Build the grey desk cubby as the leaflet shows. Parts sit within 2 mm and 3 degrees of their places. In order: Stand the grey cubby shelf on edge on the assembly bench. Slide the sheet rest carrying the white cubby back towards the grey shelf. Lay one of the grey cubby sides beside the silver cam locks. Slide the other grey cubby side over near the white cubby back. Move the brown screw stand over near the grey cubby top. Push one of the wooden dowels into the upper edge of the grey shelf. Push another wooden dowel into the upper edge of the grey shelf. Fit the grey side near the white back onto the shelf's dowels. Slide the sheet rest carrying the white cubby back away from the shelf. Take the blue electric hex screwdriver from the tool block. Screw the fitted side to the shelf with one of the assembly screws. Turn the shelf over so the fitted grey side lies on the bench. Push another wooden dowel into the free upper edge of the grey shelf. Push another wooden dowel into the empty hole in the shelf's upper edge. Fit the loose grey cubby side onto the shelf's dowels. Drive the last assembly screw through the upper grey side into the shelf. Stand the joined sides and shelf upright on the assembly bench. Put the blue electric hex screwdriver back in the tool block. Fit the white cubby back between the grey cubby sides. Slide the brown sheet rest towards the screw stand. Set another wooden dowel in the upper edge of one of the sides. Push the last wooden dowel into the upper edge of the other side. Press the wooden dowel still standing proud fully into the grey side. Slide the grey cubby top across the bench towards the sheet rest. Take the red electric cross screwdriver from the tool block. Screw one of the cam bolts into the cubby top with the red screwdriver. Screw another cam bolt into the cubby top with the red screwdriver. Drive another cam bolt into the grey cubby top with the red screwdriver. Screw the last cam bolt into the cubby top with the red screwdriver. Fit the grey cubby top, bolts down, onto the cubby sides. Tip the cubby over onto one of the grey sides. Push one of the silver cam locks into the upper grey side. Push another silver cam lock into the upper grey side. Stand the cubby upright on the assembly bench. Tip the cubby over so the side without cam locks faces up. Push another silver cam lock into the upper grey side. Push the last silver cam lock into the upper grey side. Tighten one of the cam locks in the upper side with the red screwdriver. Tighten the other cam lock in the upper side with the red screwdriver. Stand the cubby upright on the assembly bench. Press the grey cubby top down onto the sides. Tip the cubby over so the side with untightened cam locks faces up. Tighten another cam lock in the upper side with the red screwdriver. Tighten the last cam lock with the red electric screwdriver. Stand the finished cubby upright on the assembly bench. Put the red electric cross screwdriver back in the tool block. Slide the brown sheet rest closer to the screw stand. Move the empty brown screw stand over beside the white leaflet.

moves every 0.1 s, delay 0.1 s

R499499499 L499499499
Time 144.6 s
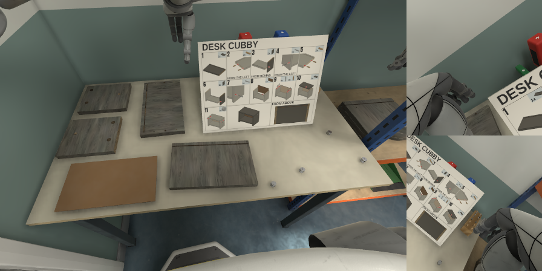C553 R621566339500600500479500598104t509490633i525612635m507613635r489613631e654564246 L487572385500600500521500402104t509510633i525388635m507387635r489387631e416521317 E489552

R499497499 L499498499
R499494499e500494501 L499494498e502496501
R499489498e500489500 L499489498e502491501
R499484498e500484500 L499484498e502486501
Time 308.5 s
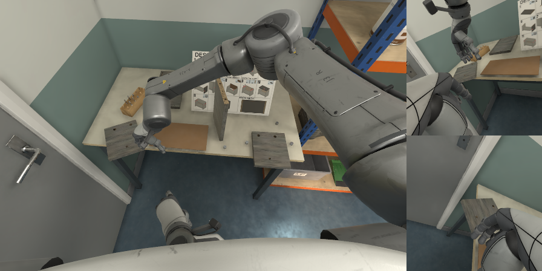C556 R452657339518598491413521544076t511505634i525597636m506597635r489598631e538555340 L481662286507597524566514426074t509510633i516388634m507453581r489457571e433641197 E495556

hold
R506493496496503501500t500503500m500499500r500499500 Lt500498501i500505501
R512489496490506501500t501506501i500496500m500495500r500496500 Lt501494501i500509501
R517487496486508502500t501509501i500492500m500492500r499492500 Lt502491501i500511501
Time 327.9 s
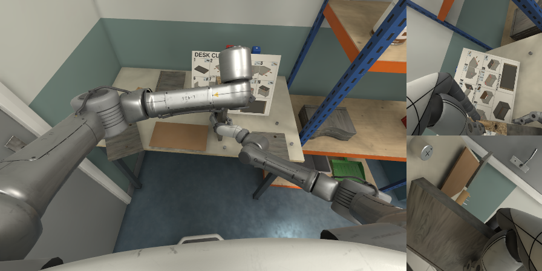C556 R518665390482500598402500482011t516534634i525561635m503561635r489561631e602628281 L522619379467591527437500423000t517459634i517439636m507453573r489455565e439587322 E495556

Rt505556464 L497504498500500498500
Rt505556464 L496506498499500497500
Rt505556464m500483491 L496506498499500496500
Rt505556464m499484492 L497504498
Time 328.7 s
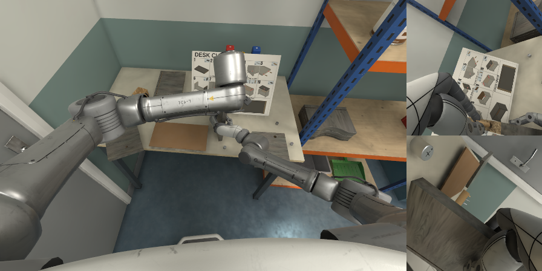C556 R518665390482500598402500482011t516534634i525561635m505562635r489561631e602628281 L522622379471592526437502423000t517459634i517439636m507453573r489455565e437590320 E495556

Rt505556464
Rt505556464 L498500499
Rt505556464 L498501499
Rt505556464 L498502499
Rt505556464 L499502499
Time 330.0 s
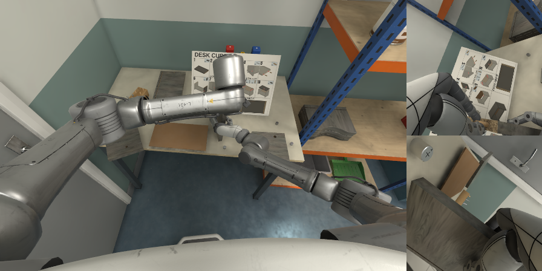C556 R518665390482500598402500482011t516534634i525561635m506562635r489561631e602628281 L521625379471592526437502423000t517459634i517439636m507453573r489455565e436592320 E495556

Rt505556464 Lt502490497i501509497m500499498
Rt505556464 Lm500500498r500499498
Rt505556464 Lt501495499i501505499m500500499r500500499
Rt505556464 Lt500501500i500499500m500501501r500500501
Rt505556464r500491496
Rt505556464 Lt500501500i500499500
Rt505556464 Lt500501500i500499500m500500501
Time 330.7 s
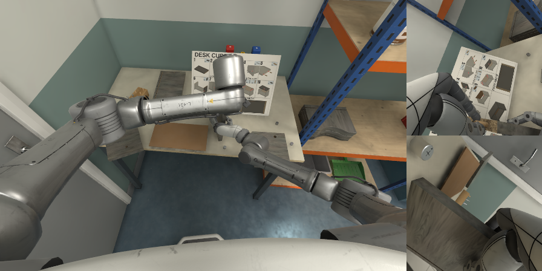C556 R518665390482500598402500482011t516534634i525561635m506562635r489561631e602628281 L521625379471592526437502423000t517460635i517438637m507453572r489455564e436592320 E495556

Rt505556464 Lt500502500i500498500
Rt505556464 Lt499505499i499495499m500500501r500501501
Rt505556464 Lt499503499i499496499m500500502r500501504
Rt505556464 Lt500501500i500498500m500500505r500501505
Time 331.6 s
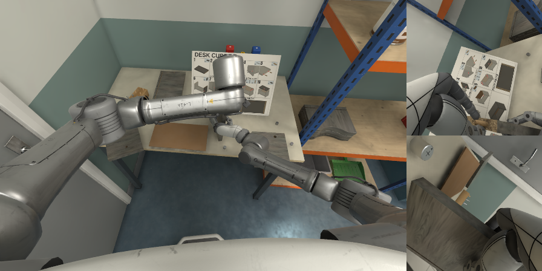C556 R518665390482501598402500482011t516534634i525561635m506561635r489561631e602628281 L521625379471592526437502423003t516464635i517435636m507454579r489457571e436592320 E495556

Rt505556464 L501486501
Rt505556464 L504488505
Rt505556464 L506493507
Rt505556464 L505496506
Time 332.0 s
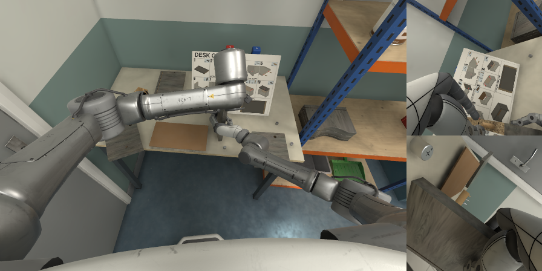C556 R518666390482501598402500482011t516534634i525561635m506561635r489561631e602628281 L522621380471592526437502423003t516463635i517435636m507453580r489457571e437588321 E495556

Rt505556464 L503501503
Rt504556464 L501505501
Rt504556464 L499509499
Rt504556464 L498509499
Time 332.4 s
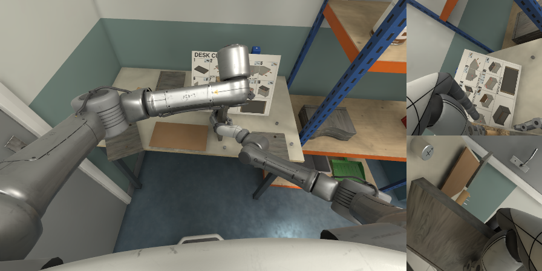C556 R518666390482501598402500482011t516534634i525561635m506561635r489561631e602628281 L524621382471592525437502423003t516463635i517435636m507453580r489457571e439588322 E495556

Rt504556464 L499512499
Rt504556464 L499514499t500501500
Rt504556464 L499517499
Rt504556464 L498520499
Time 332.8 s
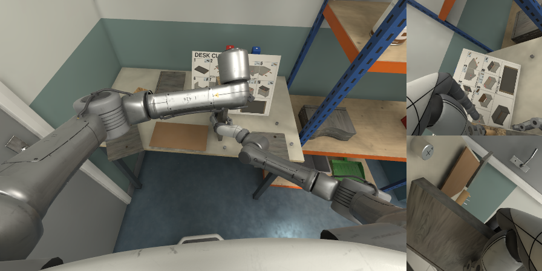C556 R518666390482501598402500482011t516534634i525561635m506561635r489561631e602627282 L524623383471592526437502423002t516462634i517435636m507453580r489457571e440589322 E495556

Rt504556464 L497522499t499503501
Rt504556464 L496523499499500499500
Rt504556464 L496522500t499505502
Rt504556464r500493497 L497522500t499506502
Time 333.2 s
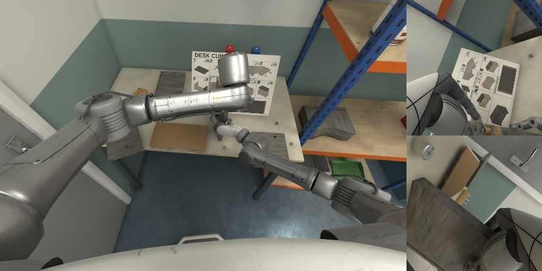C556 R518666391482501598402500482011t516534634i525561635m506561635r489560631e602627283 L525626383471592526437502423000t517460633i517435636m507453580r489457571e440590322 E495556

Rt504556464 Lt499507503
Rt504556464 L496521501t498508503
Rt504556464 Lt498509503
Rt504556464 Lt498510503
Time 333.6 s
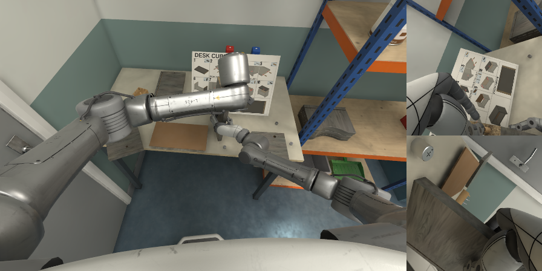C556 R518666391482501598402500482011t516534634i525561635m506561635r489560631e602627284 L525626383471592525436501423000t517460633i517435636m507453580r489457571e441590322 E495556

Rt504556464 Lt498510503
Rt504556464 Lt498510503
Rt504556464 Lt498511503
Rt504556464 L496514500t498512503i500499500
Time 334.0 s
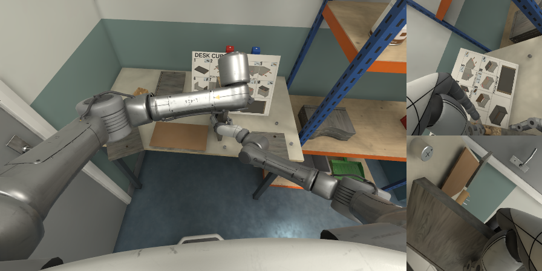C556 R518666391482501598402500482011t516534634i525561635m506561635r489560631e602627284 L525626384471592525436501423001t517462634i517435636m507453580r489457571e441590322 E495556

Rt504556464 L496503500t498513503
Rt504556464 L496491500
Rt504555464 L497480498t498510501e495490505
Rt504556464 L491474500t501496499
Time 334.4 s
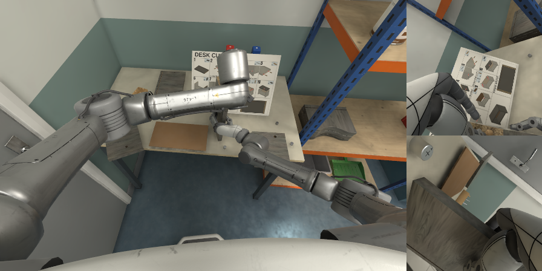C556 R518665390482501598402500482011t516534634i525561635m506561635r489561631e602627281 L524623382471593525437501423013t514473637i517434636m507453581r489457571e440590321 E495556

Rt504556464 L479480503t502492498
Rt504556464 L465495508501499500500
Rt504556464 L456510511t501496499
Rt504556464 L451519513
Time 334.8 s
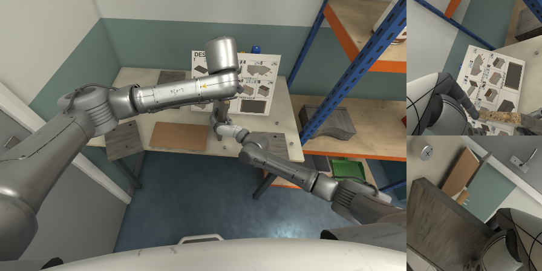C556 R517665390482501598402500482011t516534634i525561635m506561635r489561631e602628281 L514618385471592526437502422007t516467635i517434636m507453581r489457571e433586322 E495556

Rt504556464 L450522513500499501500
Rt504556464 L450522512t500499500e464506488
Rt504556464 L450522512e465504488
Rt504556464 L450521513500499500500e467504487
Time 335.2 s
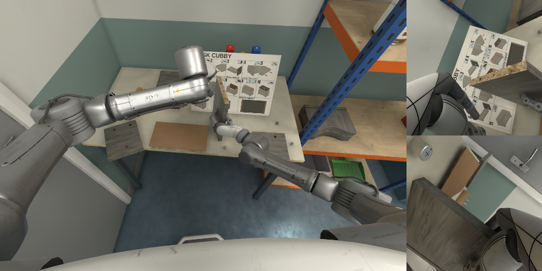C556 R518665389482501598402500482011t516534634i525561635m506561635r489561631e602628281 L494627390470592525438501422006t516466635i517434636m507453581r489457571e418590317 E495556

Rt504556464 L450522513e471505486
Rt504556464 L450521513500499501500e473504486
Rt504556464 L450522512500499501500e475504486
Rt504556464 L450522512e476503486
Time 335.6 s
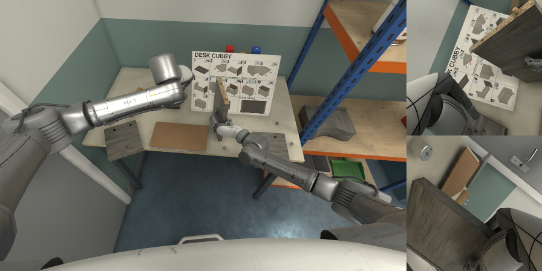C556 R518666390482501598402500482011t516534634i525561635m506561635r489561631e603627281 L474636396469592525439501421005t516465635i517434636m507453581r489457571e404592311 E495556

Rt504556464 L451522513501499500500e478502487
Rt504556464 L450522513e481501488
Rt504556464 L451521513501499501500e484501489
Rt504556464 L451521513e487500491
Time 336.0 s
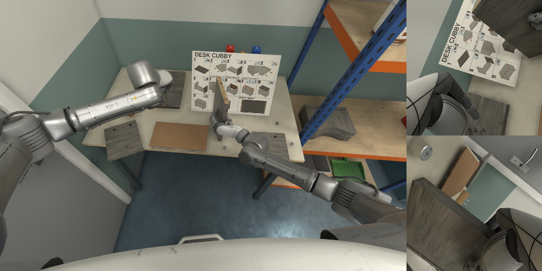C556 R518666390482501598402500482011t516534634i525561635m506561635r489561631e603628281 L453646402469592525440501420005t516465635i517434636m507453581r489457571e395593305 E495556

Rt504556464 L451522512500498501500
Rt504556464 L451521513
Rt504556464 L451521513
Rt504556464 L451521512501499500500
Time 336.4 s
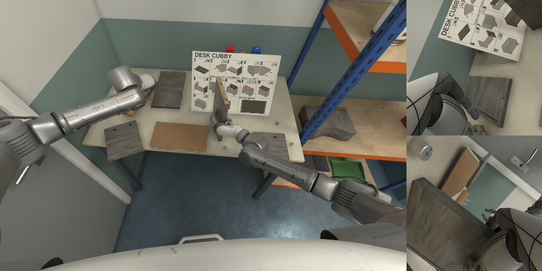C556 R518666390482501598402500482011t516534634i525561635m506561635r489561631e603628281 L433655407467591524441500419005t516465635i517434636m507453581r489457571e389593302 E495556

Rt504556464 L451521512
Rt504556464 L452521512501499501500
Rt504556464 L453520513
Rt504556464 L457518511
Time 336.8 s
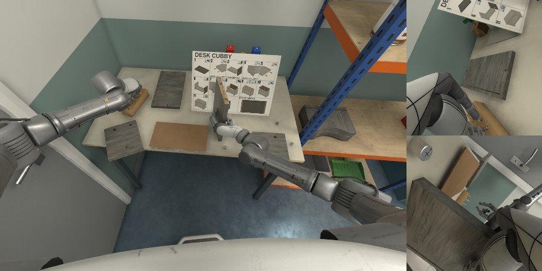C556 R518666390482501598402500482011t516534634i525561635m506561635r489561631e603628281 L413664412467591524442500418005t516465635i517434636m507453581r489457571e388593300 E495556

Rt504556464 L463515510500499501500
Rt504556464 L471512507
Rt504556464 L478508506
Rt504556464 L486505502
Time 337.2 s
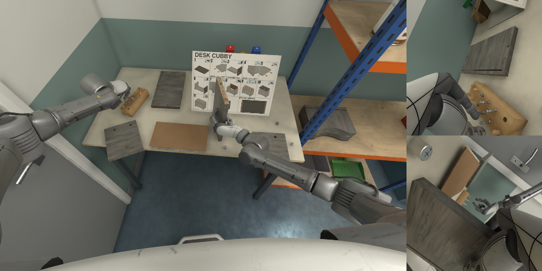C556 R518666389482501598402501482011t516534634i525561635m506561635r489561631e603628281 L398671417466591523443500418005t516465635i517434636m507453581r489457571e391591303 E495556

Rt504556464 L494502500501499500500
Rt504556464
Rt503556464
Rt503556464 L502498498
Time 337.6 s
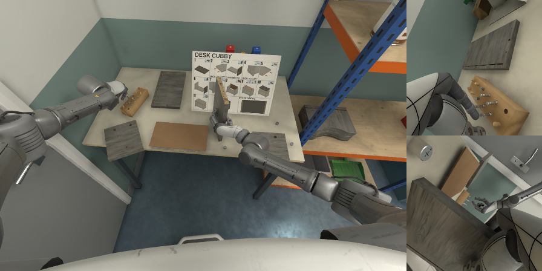C556 R518666389482501598402500482011t516534634i525561635m506561635r489561631e603628281 L395672417466591524443500418005t516465635i517434636m507453581r489457571e393591305 E495556

Rt503556464
Rt503556464 L501500498
Rt503556464 L501508497
Rt503556464 L502515497500500501500
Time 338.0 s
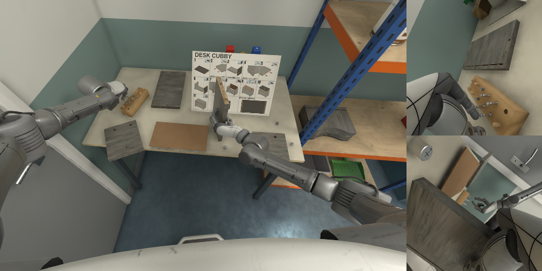C556 R518666390482501598402500482011t516534634i525561635m506561635r489561631e603628281 L395673417466591524443500418005t516465635i517434636m507453581r489457571e393591305 E495556

Rt503556464 L503516497
Rt503556464 L501511497
Rt503556464 L501509497
Rt503556464 L500507498
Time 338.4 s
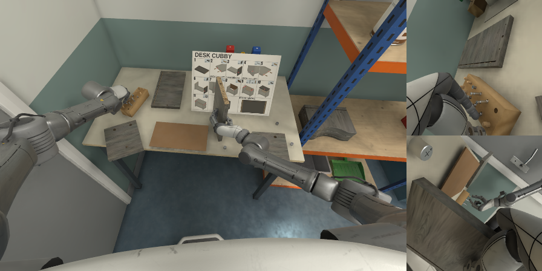C556 R518666389482501598402500482011t516534634i525561635m506561635r489561631e603628281 L395679417465591524443500418005t516465635i517434636m507453581r489457571e397594306 E495556

Rt503556464 L502507498
Rt503556464 L502506498
Rt503556464 L501503497
Rt503556464
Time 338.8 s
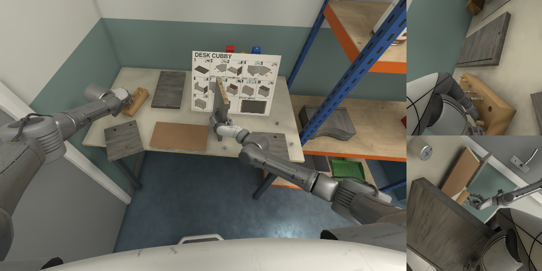C556 R518666389482501598402500482011t516534634i525561635m506561635r489561631e603628281 L395682417465591524443500418005t516465635i517435635m507453581r489457571e401596307 E495556

Rt503556464
Rt503556464 Li500499500
Rt503556464 Lt500497500i500502500
Rt503556464 Lt501494500i501505500
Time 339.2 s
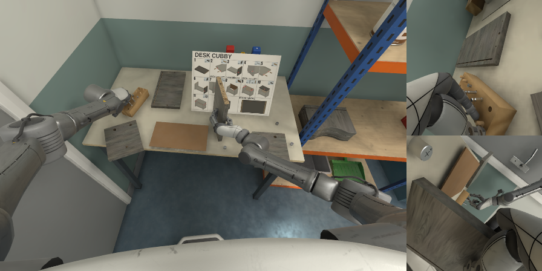C556 R518666390482501598402500482011t516534634i525561635m506561635r489561631e603628281 L395682417465591524443500418005t516465635i517435635m507453581r489457571e401596307 E495556

Rt503556464 Lt501494500
Rt503555464 Lt500499500i501506500
Rt503555464 Li501506500
Rt503555464 Li501507499
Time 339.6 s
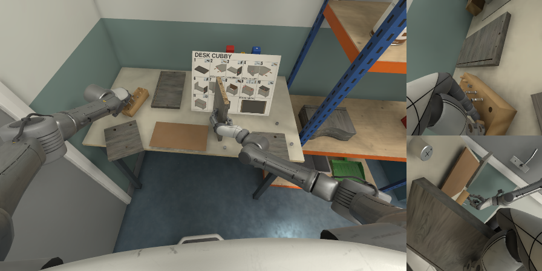C556 R518666390482501598402500482011t516534634i525561635m506561635r489561631e603628281 L395682417465591524443500418000t517461635i517438636m507453581r489457571e401596307 E495556

Rt503555464 Lt501494499i501505498m500500499
Rt503555464 Lt501489497i501508496m500500497r500500497
Rt503555464 Lt501488496i501508496m500500496
Rt503555464 Lt501490497i502510497r500500497
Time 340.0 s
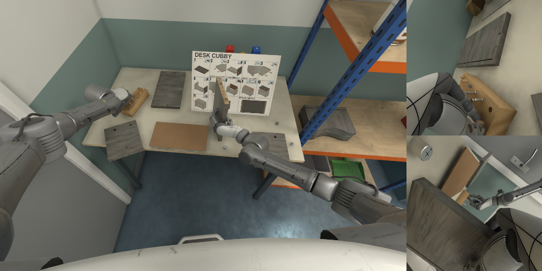C556 R518666390482501598402500482011t516534634i525561635m506561635r489561631e603628281 L395682417465591524443500418000t517460635i517440636m507453579r489457570e401596307 E495556

Rt503555464 Lt501491497i502509497m500500497r500500497
Rt503555464 Lt501491497m500500497r500500497
Rt503555464 Lt500491497i501509497m500500497r500500497
Rt503555464r499493497 Lt501491497m500500497r500499497
